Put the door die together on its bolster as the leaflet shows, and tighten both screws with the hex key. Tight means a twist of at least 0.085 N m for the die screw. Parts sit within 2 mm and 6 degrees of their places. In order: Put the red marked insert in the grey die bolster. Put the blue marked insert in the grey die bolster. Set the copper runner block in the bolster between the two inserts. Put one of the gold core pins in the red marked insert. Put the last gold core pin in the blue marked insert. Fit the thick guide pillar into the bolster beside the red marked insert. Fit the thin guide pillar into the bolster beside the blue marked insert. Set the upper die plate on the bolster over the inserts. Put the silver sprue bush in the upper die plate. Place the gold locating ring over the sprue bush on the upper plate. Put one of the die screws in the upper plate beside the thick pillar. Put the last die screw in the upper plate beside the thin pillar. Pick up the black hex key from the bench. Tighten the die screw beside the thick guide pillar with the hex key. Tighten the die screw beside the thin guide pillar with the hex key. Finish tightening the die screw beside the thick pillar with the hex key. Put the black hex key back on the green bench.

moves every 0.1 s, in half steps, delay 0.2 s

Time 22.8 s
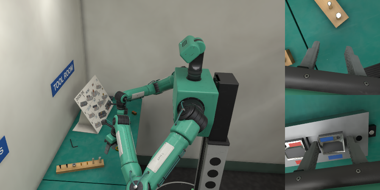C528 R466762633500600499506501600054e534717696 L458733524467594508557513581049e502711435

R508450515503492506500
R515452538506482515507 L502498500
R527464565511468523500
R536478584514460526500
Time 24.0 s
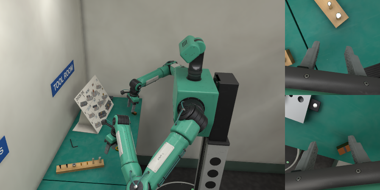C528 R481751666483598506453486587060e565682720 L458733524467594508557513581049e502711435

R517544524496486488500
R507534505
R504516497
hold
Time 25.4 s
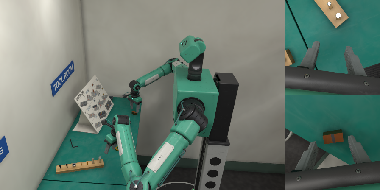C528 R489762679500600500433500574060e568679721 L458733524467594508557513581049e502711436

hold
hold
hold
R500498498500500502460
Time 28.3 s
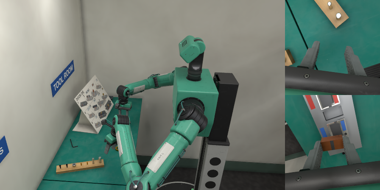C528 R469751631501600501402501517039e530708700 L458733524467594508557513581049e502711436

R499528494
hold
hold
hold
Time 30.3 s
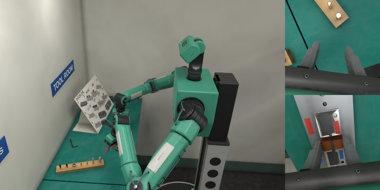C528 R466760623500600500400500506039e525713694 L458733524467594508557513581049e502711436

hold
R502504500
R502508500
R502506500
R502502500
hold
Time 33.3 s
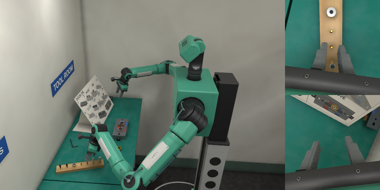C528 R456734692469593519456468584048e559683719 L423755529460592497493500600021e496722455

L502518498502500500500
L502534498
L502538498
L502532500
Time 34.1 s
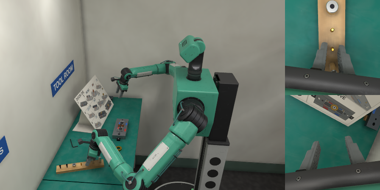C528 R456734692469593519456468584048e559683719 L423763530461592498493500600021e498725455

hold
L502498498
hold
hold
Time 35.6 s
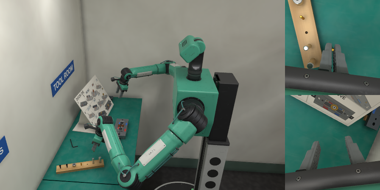C528 R456734692469593519456468584048e559683719 L432749548463593505514500599005e490722464

L550488602502534498500
L550488602502534500500
L552488604502534500500
L550486602502534502500
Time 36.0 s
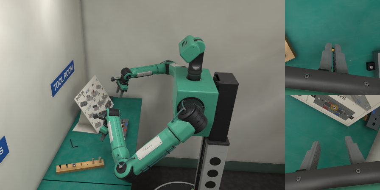C528 R456734692469593519456468584048e559684719 L442747570467593513538500593005e486722477

L552488602502534502500
L552492602502534502500e494500575
L550502598505532503500
L544516587505530503500
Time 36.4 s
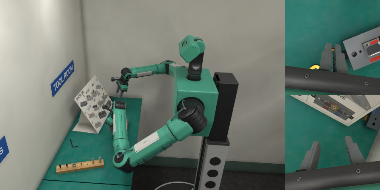C528 R456734692469593519456468584048e559684719 L453745592471593522559500580005e483721492

L530532557503520504500
L514540526502510502500
L505530505
hold
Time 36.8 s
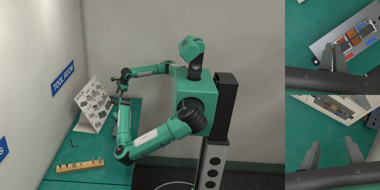C528 R456734692469593519456468584048e559684719 L461749610474592529574500567005e483722505

hold
hold
L500502498
L500504498
L500508498
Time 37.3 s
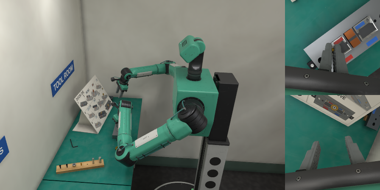C528 R456734692469593519456468584048e559684719 L462753611474592530575500566005e484724504

L502508498
L502508498
L502508498
hold
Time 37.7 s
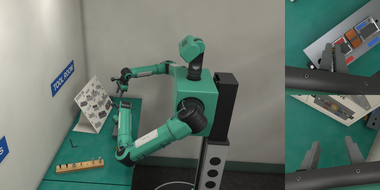C528 R456734692469593519456468584048e559684719 L461754611474592530575500566005e485724504

hold
hold
hold
hold
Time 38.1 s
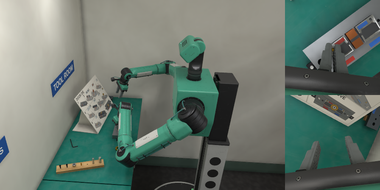C528 R456734692469593519456468584048e559684719 L461756610474592530575500566005e485725504

L502496498500500500500
L502502498
L502510498
L502512498
L502506498
hold
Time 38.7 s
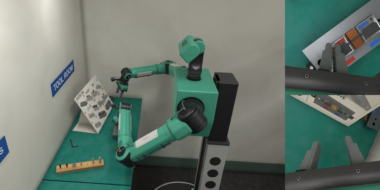C528 R456734692469593519456468584048e559684719 L461757611474592529575500566005e485725504

hold
L502498498500500500510
L502498498500500500509
hold
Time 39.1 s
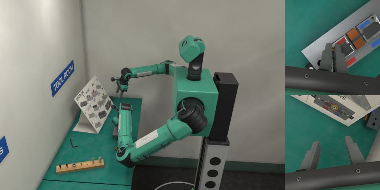C528 R456734692469593519456468584048e559684719 L461758610474592529575500566005e486725504

hold
L502494498
L502478498
L499460496
L491444479500496500500
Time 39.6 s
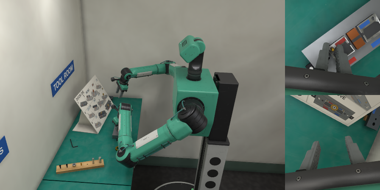C528 R456734692469593519456468584048e559684719 L461758610474592529575500566014e486725504

L478442457498490500507
L464456430498484498500
L454474413500480498500e496496440
L448490402500478500500e505502431
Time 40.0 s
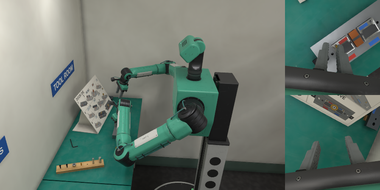C528 R456734692469593519456468584048e559684719 L460749608474592529574500567015e483722502

L450496402500478500500
L448498402498480500500
L449500404498480500500
L449500404500478500500
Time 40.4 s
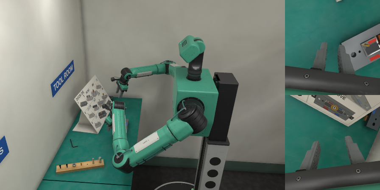C528 R456734691469593519456468584048e559684719 L449745588470592524562500578021e483721488

L449500404500478500500
L448498402500478502500
L450500402500478502500
L451500404500478502500
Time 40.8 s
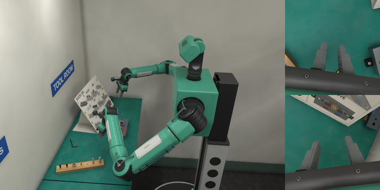C528 R456734692469593519456468584048e559684719 L438745568467593519550500587021e485719473

L449498404500480502500
L449500404500480502500
L449506404500478502500
L454518411500480502500
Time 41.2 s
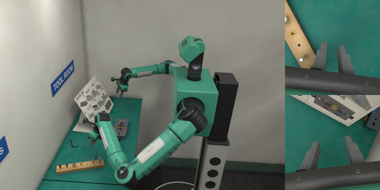C528 R456734691469593519456468584048e559684719 L427745548463592514536500593021e488717461

L459530421500482502500
L477542451500490502500
L491544477500496502500
L499528494
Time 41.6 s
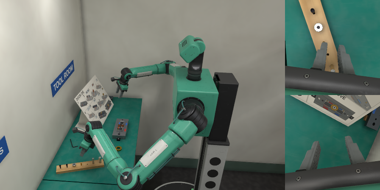C528 R456734691469593519456468584048e559684719 L416748530461592509522500597021e492716452

L502510498
hold
hold
L500518498500498500500
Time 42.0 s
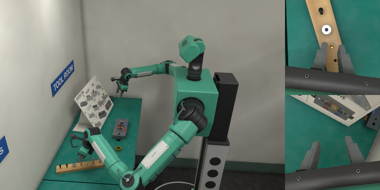C528 R456734692469593519456468584048e559684719 L415755527460591508521500598021e494717451

L498536498
L500540500
L500530498
L502516500
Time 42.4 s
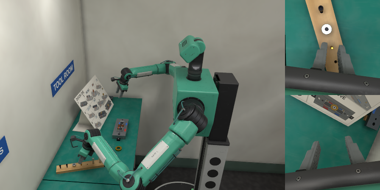C528 R456734692469593519456468584048e559684719 L415758528460591508520500598021e495719451

hold
hold
L502498498502500500479
hold
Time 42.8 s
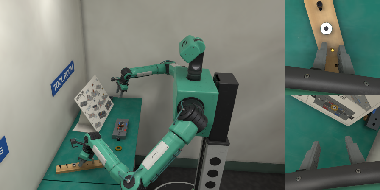C528 R456734691469593519456468584048e559684719 L414763528460591508520500598021e496720452

hold
hold
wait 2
L502484498
L502466502
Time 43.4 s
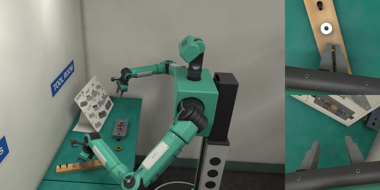C528 R456734692469593519456468584048e559684719 L414763528460591508520500598004e496720452

L510450517500506500500
L519444538498512498500
L531452562497518496500
L540466585497524496500
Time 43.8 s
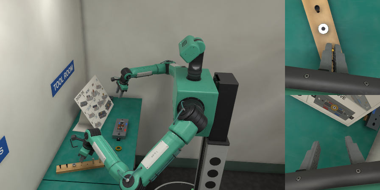C528 R456734691469593519456468584048e559684719 L416756530461591509522500597004e494719452

L545480597497526496500
L548486600499528496500
L548490598499528496500
L546490599500528498500e481510565
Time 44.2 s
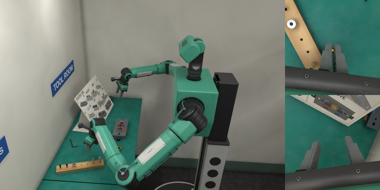C528 R456734692469593519456468584048e559684719 L424750548465593513538501592004e489717460

L545492597500528498500
L548492598502528498500
L546490599502528498500
L546490599502528500500
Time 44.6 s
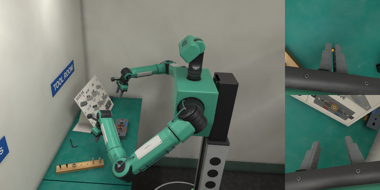C528 R456734692469593519456468584048e559684719 L433748569470593519556501583004e484719473

L545490597502528500500
L547490597502528500500
L547488597502528500500
L545490597502528502500
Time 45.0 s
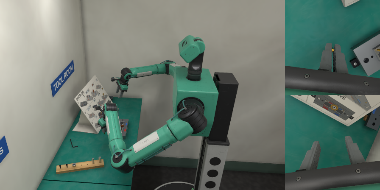C528 R456734692469593519456468584048e559684719 L442747590476594526572500570004e481718487

L545490597504528501500
L548490598504528501500e501494581
L548490598504528501500e505494582
L545496597505528503500e507492580
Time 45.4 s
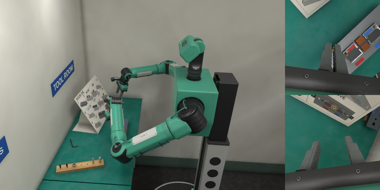C528 R456734692469593519456468584048e559684719 L452745610481593531584499554004e479717502

L543506593505528503500e510492575
L539520581505524503500e515498567
L527534551504514501500e518508542
L515540522502506502500
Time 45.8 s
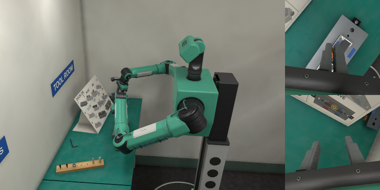C528 R456734692469593519456468584048e559684719 L461746631486592537593500536004e481715519

L504528501
hold
hold
hold
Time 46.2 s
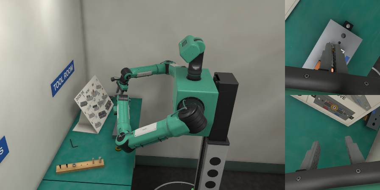C528 R456734691469593519456468584048e558684719 L463753636487591538595500532004e483717524

hold
hold
hold
L502496498
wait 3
L500500498
L500504498500502500500
L500508498
L500508498
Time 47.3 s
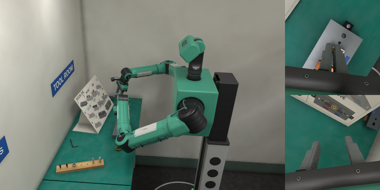C528 R456734692469593519456468584048e558684719 L463752636487591538595500532004e483717524

L502508498
L502508498
hold
hold
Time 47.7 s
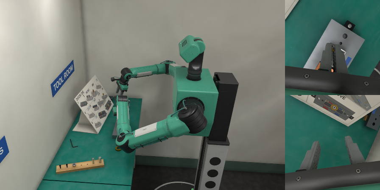C528 R456734692469593519456468584048e558684719 L463754636487592538595500531004e484717524

hold
L502506498
L502512498
L504510497
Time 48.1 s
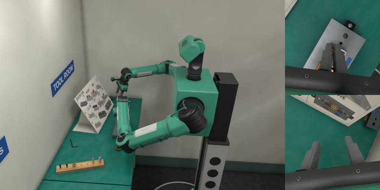C528 R456734692469593519456468584048e558684719 L463755636487592538595500531004e484718524

hold
hold
L502498498
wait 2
L502498498500500500510
L502498498500500500509
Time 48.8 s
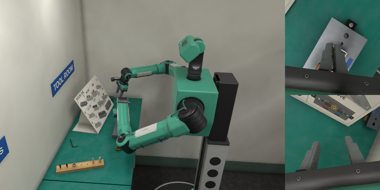C528 R456734692469593519456468584048e558684719 L463757636487591538595500531004e484719523

hold
hold
L502494498
L502478498
L501458494500498500500
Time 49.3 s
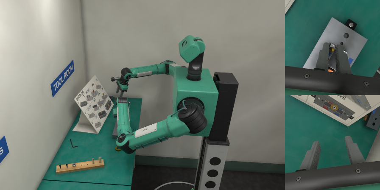C528 R456734692469593519456468584048e559684719 L463757636487592538595500531013e484719524

L497442474500492498500
L491438447498486498516
L483452416498478498500
L480470396495474497500e492510426
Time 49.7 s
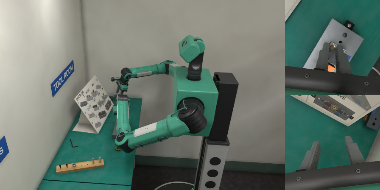C528 R456734692469593519456468584048e558684719 L463750634487592538594500533013e482716522

L478486384495470497500
L478492382495468497500
L478494382496468499500
L478494382498468498500
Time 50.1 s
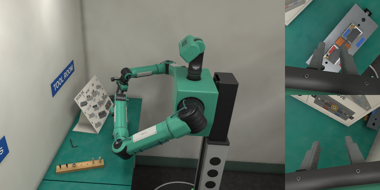C528 R456734691469593519456468584048e558684719 L458743614482593533587499549029e480717508

L478494384498468498500
L478496382498468498500
L478494384498470500500e519508419
L478496386498470500500
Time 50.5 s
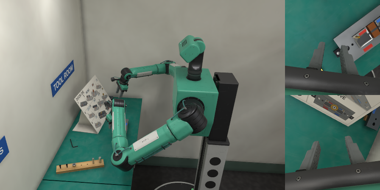C528 R456734692469593519456468584048e559684719 L454742593477593528576499566029e481719488

L476494384498468500500
L476494384498468500500
L478494382500468502500
L478498386501470504500
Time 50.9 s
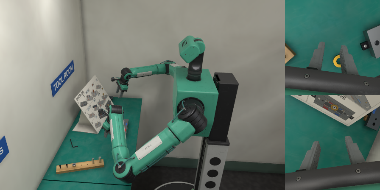C528 R456734692469593519456468584048e559684719 L448741567471594520557499582029e486720471

L479510390501470504500
L481524402500474502500
L489540433500482502500
L496546468
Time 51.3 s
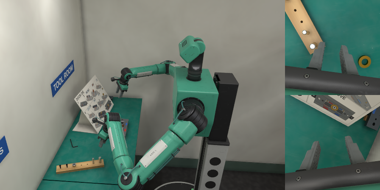C528 R456734691469593519456468584048e559684719 L443741543466593514537500593029e493718453

L501534492
hold
hold
hold
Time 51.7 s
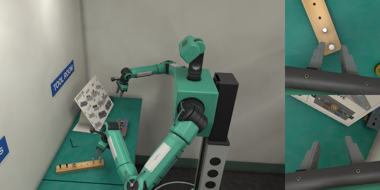C528 R456734691469593519456468584048e559684719 L441749534464593511530500596029e500720446

L502512498
L500528498500498500500
L500538498
L500536498
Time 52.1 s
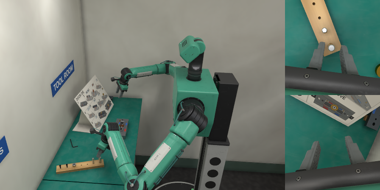C528 R456734692469593519456468584048e559684719 L441751534464593511530500596029e500720446

L502530498
L502520498
L502510498
hold
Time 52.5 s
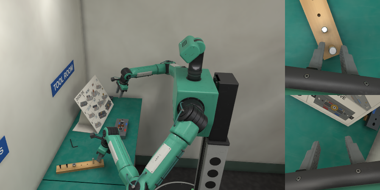C528 R456734691469593519456468584048e559684719 L441758534464593511529500596029e502723447

hold
L502498500500500500471
hold
hold
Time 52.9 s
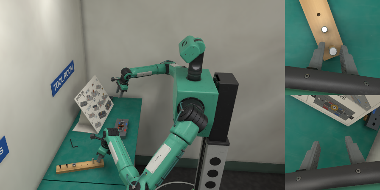C528 R456734692469593519456468584048e559684719 L441759534464593511529500596029e502723447

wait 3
L502484498
L502466500
L508448515500504500500
L515442536500510500500
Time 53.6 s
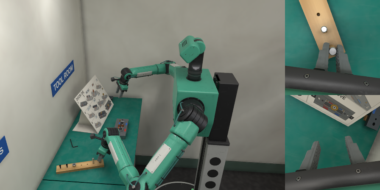C528 R456734691469593519456468584048e559684719 L441758534464593511529500596014e502723447

L525452565500516498500
L530466585500520498500
L535478598500522498500
L535484598500522500500
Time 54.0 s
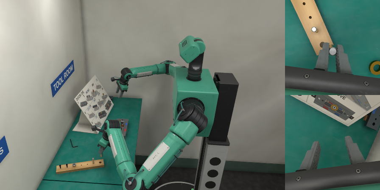C528 R456734691469593519456468584048e559684719 L444748542465593513535500594014e497721452

L538488600502522500500
L537488598502522500500
L538488600500524500500
L536488600500524500500
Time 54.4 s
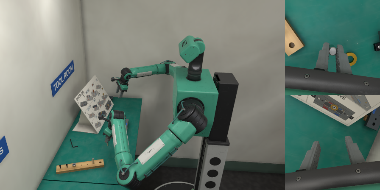C528 R456734692469593519456468584048e559684719 L451745562468593518549500587014e489723467

L536492600502522500500
L535496598502522502500
L535506592502522502500e496506577
L531518583502520502500
